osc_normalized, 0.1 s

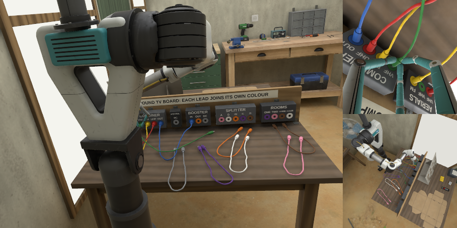R 563 199 66, 41 12 -90, -34 94 -3, 9, tips 0 -15 199, 9 5 198, -6 4 198. Base. Camera -497 -338 616, 87 29 -40, 27 -96 -11

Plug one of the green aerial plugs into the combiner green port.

[0.000, 0.000, 0.000, 0.000, 0.000, 0.000, 0.92, 0.000, 0.000, 0.000, 0.000, 0.000, 0.000, 0.000, 0.000, 0.000, 0.000, 0.000, 0.000]
